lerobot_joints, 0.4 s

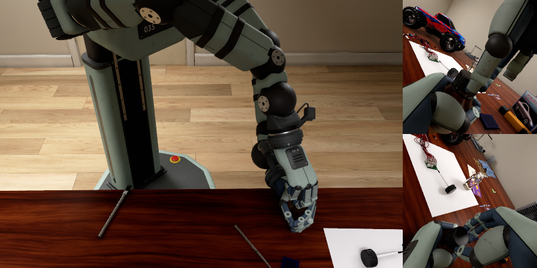R joints 114 -5 33 70 47 -4 12, 642 -98 86, 1 0 -100, 92 -39 1, 17, tips 12 23 104, 20 57 105, 5 48 104, -8 34 48. L joints 69 -5 46 43 -31 32 13, 665 -125 42, 43 -90 -10, -90 -43 0, 0, tips 12 -32 100, 17 -38 101, 4 -35 99, -9 -38 99. Torso joints 653. Camera 844 -570 659, -54 54 -65, 71 70 -1
{"right_j1.pos": 114.1, "right_j2.pos": -5.1, "right_j3.pos": 33.1, "right_j4.pos": 70.2, "right_j5.pos": 47.3, "right_j6.pos": -3.8, "right_j7.pos": 11.8, "right_grip.pos": 21, "right_thumb_x.pos": 12.1, "right_thumb_y.pos": 22.8, "right_thumb_z.pos": 103.7, "right_index_x.pos": 20.1, "right_index_y.pos": 56.7, "right_index_z.pos": 105.2, "right_middle_x.pos": 4.7, "right_middle_y.pos": 48.3, "right_middle_z.pos": 104.0, "right_ring_x.pos": -8.1, "right_ring_y.pos": 34.5, "right_ring_z.pos": 48.3, "left_j1.pos": 68.9, "left_j2.pos": -5.3, "left_j3.pos": 46.4, "left_j4.pos": 43.2, "left_j5.pos": -31.4, "left_j6.pos": 32.4, "left_j7.pos": 13.5, "left_grip.pos": 0, "left_thumb_x.pos": 12.1, "left_thumb_y.pos": -32.3, "left_thumb_z.pos": 99.6, "left_index_x.pos": 17.2, "left_index_y.pos": -38.3, "left_index_z.pos": 101.2, "left_middle_x.pos": 3.8, "left_middle_y.pos": -34.9, "left_middle_z.pos": 98.9, "left_ring_x.pos": -9.2, "left_ring_y.pos": -38.1, "left_ring_z.pos": 99.3, "t1.pos": 652.9}

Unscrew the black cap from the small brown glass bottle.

{"right_j1.pos": 115.4, "right_j2.pos": -3.0, "right_j3.pos": 32.5, "right_j4.pos": 73.0, "right_j5.pos": 41.8, "right_j6.pos": -2.4, "right_j7.pos": 6.3, "right_grip.pos": 0, "right_thumb_x.pos": 20.0, "right_thumb_y.pos": 69.7, "right_thumb_z.pos": 73.4, "right_index_x.pos": 15.3, "right_index_y.pos": 26.1, "right_index_z.pos": 91.9, "right_middle_x.pos": 3.4, "right_middle_y.pos": 26.0, "right_middle_z.pos": 91.9, "right_ring_x.pos": -8.1, "right_ring_y.pos": 35.3, "right_ring_z.pos": 47.6, "left_j1.pos": 68.6, "left_j2.pos": -5.7, "left_j3.pos": 46.3, "left_j4.pos": 42.8, "left_j5.pos": -31.6, "left_j6.pos": 32.5, "left_j7.pos": 13.3, "left_grip.pos": 0, "left_thumb_x.pos": 14.6, "left_thumb_y.pos": -56.9, "left_thumb_z.pos": 87.7, "left_index_x.pos": 15.3, "left_index_y.pos": -15.2, "left_index_z.pos": 84.2, "left_middle_x.pos": 4.5, "left_middle_y.pos": -33.2, "left_middle_z.pos": 97.7, "left_ring_x.pos": -9.2, "left_ring_y.pos": -38.0, "left_ring_z.pos": 99.3, "t1.pos": 652.9}
